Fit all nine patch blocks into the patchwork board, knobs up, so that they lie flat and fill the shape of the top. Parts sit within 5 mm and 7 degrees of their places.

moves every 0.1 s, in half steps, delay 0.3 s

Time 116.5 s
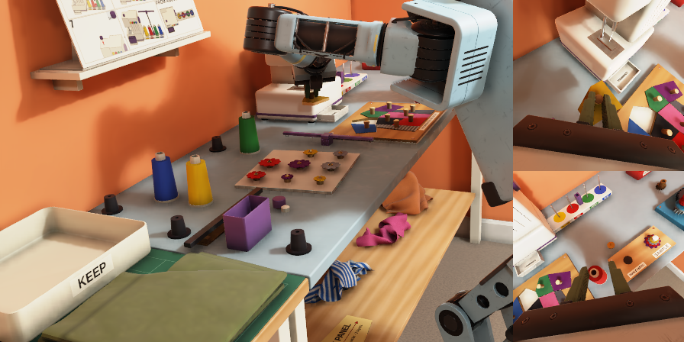C521 R624598738464577553583500556036e719569698 L531614689502575566600500497014e500551585

L566504505499560501500
L569506505500562500500
L571510503500562500500
L571520503500562500500
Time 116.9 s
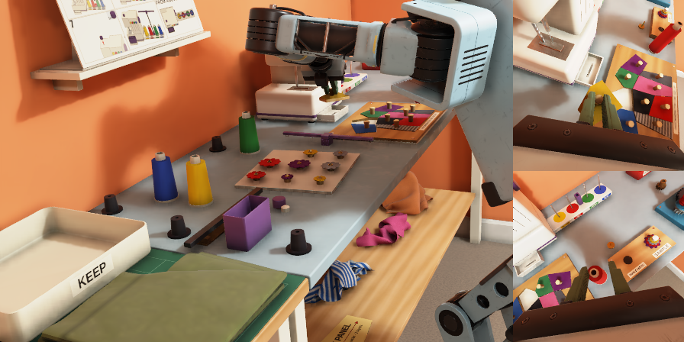C521 R624598738464577553583500556036e719569698 L546614690531576558588500452014e502556590

L559538503500554500500
L545556503501542499500
L524562502501522499500
L507554499501508501500
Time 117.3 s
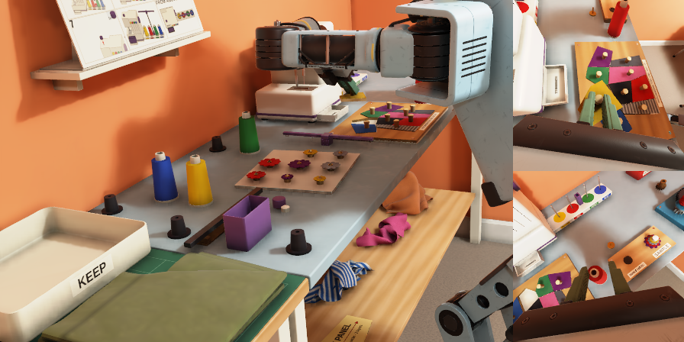C521 R624598738464577553583500556036e719569698 L561617691554576538558500418014e507567600

L501532499
L500514500
hold
hold
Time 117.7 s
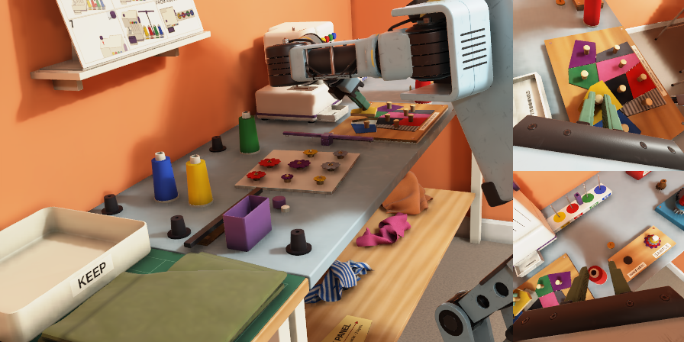C521 R624598738464577553583500556036e719569698 L565629691559575530545500410014e510575603

hold
L500500500
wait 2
L500502500
hold
L500504500
